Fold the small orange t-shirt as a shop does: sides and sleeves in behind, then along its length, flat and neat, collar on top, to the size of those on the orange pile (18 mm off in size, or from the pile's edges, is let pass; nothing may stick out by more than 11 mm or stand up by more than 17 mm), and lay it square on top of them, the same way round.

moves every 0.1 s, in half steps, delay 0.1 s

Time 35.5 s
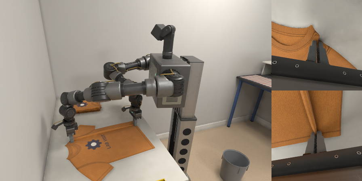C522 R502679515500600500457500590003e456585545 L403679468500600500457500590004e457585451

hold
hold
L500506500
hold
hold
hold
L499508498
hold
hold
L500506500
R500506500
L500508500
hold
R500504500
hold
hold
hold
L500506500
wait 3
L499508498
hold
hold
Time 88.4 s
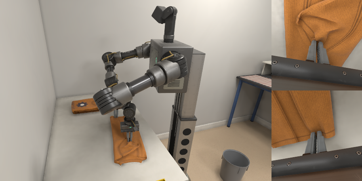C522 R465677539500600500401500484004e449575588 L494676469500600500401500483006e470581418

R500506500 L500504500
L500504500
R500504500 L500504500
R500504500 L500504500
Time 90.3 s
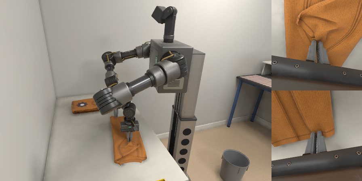C522 R465675539500600500401500484004e449573588 L494675469500600500401500483006e470580418

R501460502 L502458499
R500462500 L500462500
R500472500 L500472500
R500480500 L500482500
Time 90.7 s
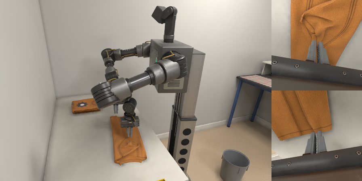C522 R465667539500600500401500484004e448567589 L494666469500600500401500483006e467574419

R501490502500500500500 L500490500
hold
R500500500
hold
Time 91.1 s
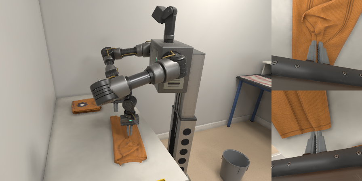C522 R465664539500600500401500484004e447565589 L493664469500600499401500483006e467571419

hold
B500500504
B500500518
L502500499 B500500537
R500500496 B500500553
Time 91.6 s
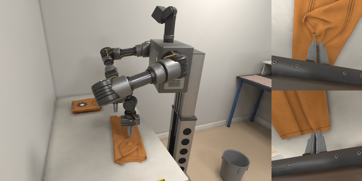C522 R465664536500600500402500480004e446565587 L495664467500600499402500480006e469571418

B500500561
B500500562
B500500554
B500500539
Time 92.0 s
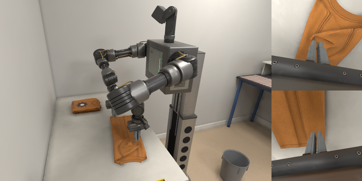C522 R464664518500600500407500464004e437565566 L506664455500600500407500464006e488571403

B500500520
hold
R500500504 L497500504
hold
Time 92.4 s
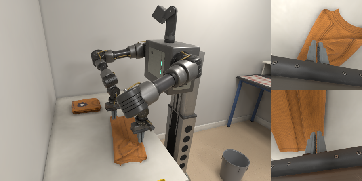C522 R465664513500600500409500459004e434565557 L510664452500600500409500459006e497571398

hold
hold
R506502499500502500500 L496502493500502500500
R512504500500506500500 L490506485500506500500
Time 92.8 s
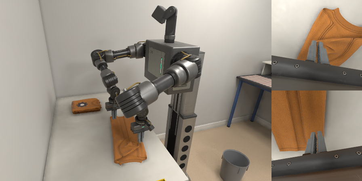C522 R465664514500600500409500459004e434565557 L510664453500600500409500459006e496571398

R519508501500508500500 L484508479500508500500
R523510501500510500500 L481508474500510500500
R527510499500512500500 L479510470500512500500
R527510499500514500500 L475512468500512500500
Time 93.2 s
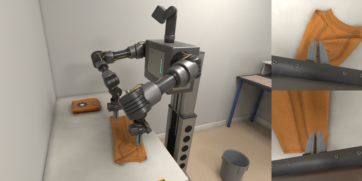C522 R468666514500600500407500464004e435567556 L507666448500600499407500464006e500571394

R530512500500514500500 L475512468501514502500
R530514500500514500500 L474512466501514502500
R530512500500512500500 L475512468500514500500
R528510501500512500500 L475512468500512500500
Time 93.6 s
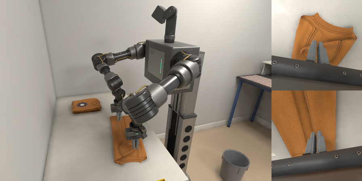C522 R474668514500600500404500473004e437571553 L502668442500600500404500473006e506571388

R528510501500512500500 L476510470500512500500
R526510502500512500500 L480508472500510500500
R521508500500510500500 L482508476500510500500
R516510500500508500500 L485508481500508500500
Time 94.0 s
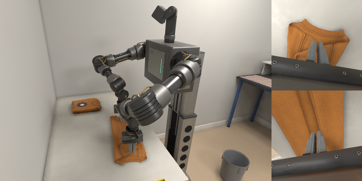C522 R479670514500600500402500481004e438574550 L497670436500600500402500481006e509570385

R509516500 L491516489
R504522500 L498522496
R500526500 L500526500
R500526500 L500524500
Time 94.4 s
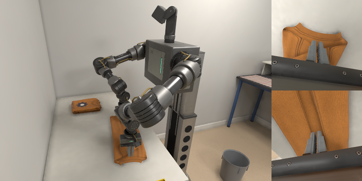C522 R481673513500600500401500484004e439577549 L496674434500600500401500484006e511572384

R501522502 L500522500
R501518502 L500518500
R500510500 L501512502
Le496498502
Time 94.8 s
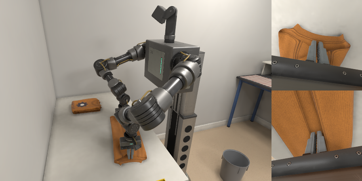C522 R481678514500600500401500484004e440581550 L496678434500600500401500483006e511575385

hold
R500500500
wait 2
R500502500 L500500500
L500502500
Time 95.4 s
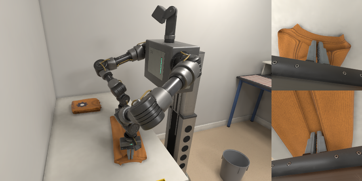C522 R481678514500600500401500484004e441581550 L496678434500600500401500483006e511575385

R500502500
R500502500 L500504500
R500504500
L500504500
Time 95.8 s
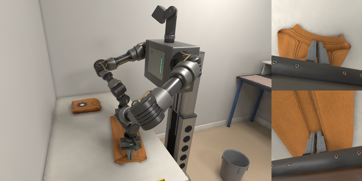C522 R481678513500600500401500484004e441582550 L496678434500600500401500483006e511575385

R500502500
R500502500
hold
hold
hold
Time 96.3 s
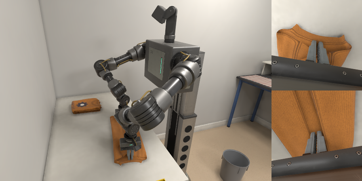C522 R481679513500600500401500484004e441582550 L496679434500600500401500483006e511576385

hold
R500502500500504500500 L494502497501504502500
R502502499500506500500 L485502494501508502500
R504502498500508500500 L478504494500508500500
R504502495500510500500 L474504494500510500500
R503502496500512500500 L471502493500510500500
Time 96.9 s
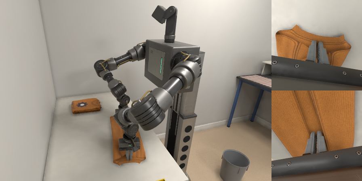C522 R481679513500600500401500487004e441582550 L494679433500600500401500487006e511575385

R503502494500512500500 L467502491500512500500
R503502494500514500500 L464502492500514500500
R505502493500516500500 L461502492500516500500
R506502494500516500500 L458502494500516500500
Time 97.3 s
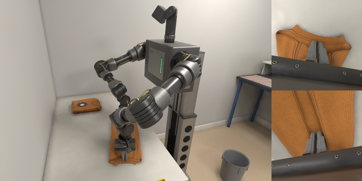C522 R482679512500600500400500495004e441583549 L488679432500600500400500495006e509574386

R506502494500518500500 L455502493498518501500
R506504494502520499500 L449502494498520501500
R507502492502522499500 L445502496500522500500
R509502491500522500500 L442502498500522500500
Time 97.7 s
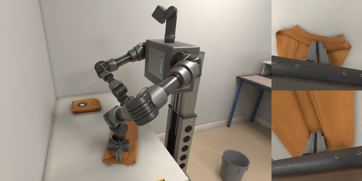C522 R483679511500600500400500507004e442584548 L479679431500600500400500508006e506573389

R509502491500524500500 L441502501500524500500
R507502492500526500500 L437502502500524500500
R506502490500526500500 L435502506500526500500
R508502489500528500500 L431502511500528500500
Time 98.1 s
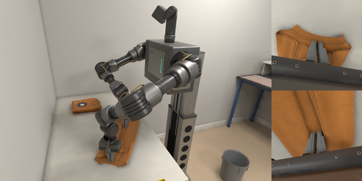C522 R484679510500600501403500523004e443585547 L467679431500600500403500523006e500572395

R509502488500530500500 L431502515498530501500
R509502488500530500500 L429502521498530501500
R509504488500530500500 L429502525501530502500
R510502490499530498500 L430502530501530502500
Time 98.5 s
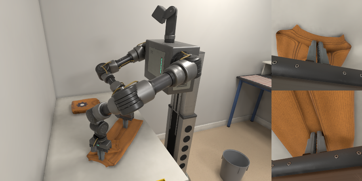C522 R485679507500600501409499541004e445587545 L454679433500600500409500542006e492572404

R510502490499532498500 L433502532500530500500
R509502488500532500500 L434502538498532501500
R509502488500532500500 L438502541498532501500
R509504488500532500500 L441502546500532500500
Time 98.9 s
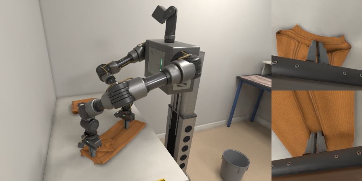C522 R487679505500600501419500559004e446588544 L441679439500600500420500560006e485572418

R510504490500532500500 L445502546500530500500
R513502491500530500500 L452502549500530500500
R516502491500530500500 L458502553499528503500
R520502491500528500500 L467502557499528503500
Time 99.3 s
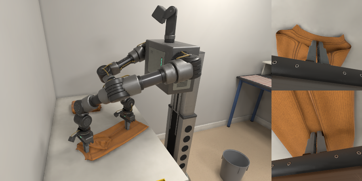C522 R489679503500600500433500575004e448590542 L430679448500600500434500575006e479574434

R525502495500528500500 L479502557500526500500
R529502498500526500500 L489504559500526500500
R532502501500526500500 L495504557500524500500
R534502500500524500500 L501502556500522500500
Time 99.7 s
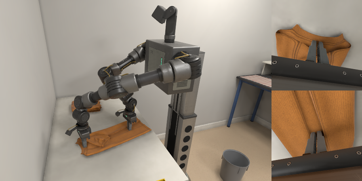C522 R493679502500600500449499586004e450592539 L425679460500600500449500586006e477576448

R535502501500522500500 L506504556500522500500
R534502504500518500500 L510504552500520500500
R534502504500516500500 L513504548500518500500
R531502506500514500500 L517504539500512500500
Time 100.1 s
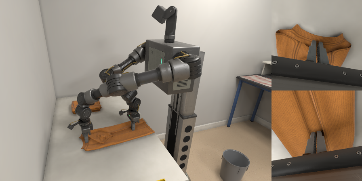C522 R499679502500600500462500592004e453595536 L426679470500600500463499593006e477576455

R529502507 L521504530500508500500
R524504507502504499500 L523504517
R522502506 L523504508
R520502507 L521504505
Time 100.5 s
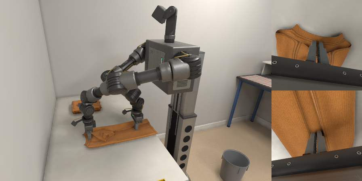C522 R505679503499600500468500595004e456597534 L429679477499600500469499595006e477575455

R517502506 L518502504
R515502506 L515502503
R512502505 L512504500
R509502504 L510504501
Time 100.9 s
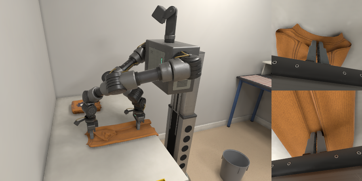C522 R508679504500600501468499595004e458598532 L432679478499600501469499595006e476573452

R508502502 L509502500
R506504503
hold
L504502498500500500497
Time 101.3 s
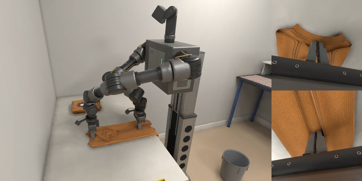C522 R509679505500600501468499595004e458598532 L433679478500600501469499595006e476573451

R501502502
hold
L501502497500498500507
hold
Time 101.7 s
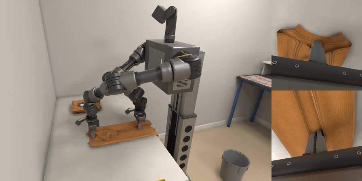C522 R509679505500600501468499595004e458598532 L434679478499600501469499595000e476573451

hold
hold
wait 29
R498502501 L498502496
R496502500 L495502496
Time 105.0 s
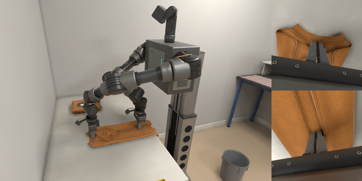C522 R509679505500600501468499595004e458598532 L434679478499600501469499595005e476573451

R492504498 L493502495
R489502497 L490504494
R486502496 L489502492
R489504497 L489502492
